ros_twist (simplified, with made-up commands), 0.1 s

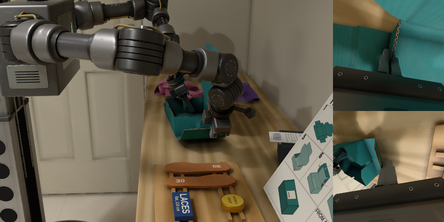R 599 -209 72, -5 57 -82, 7 -82 -57, 0. L 565 161 23, 45 -3 -89, 5 -100 5, 2. Base. Camera 422 -1282 538, 3 94 -34, 100 -3 -1

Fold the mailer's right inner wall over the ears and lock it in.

right_twist: {linear: {x: -0.007, y: 0.053, z: -0.107}, angular: {x: 0.11, y: 0.01, z: 0.04}}
right_gripper: {position: 0.000}
left_twist: {linear: {x: 0.000, y: 0.000, z: 0.000}, angular: {x: 0.00, y: 0.00, z: 0.00}}
left_gripper: {position: 0.000}
cmd_vel: {linear: {x: 0.000, y: 0.000}, angular: {z: 0.00}}
